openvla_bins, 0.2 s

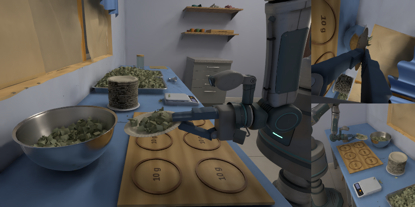R 54 40 444, -100 7 4, -8 -94 -33, 1. Base. Camera 342, 3 -94 -33

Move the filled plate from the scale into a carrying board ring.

136 151 111 128 128 128 0 128 128 128
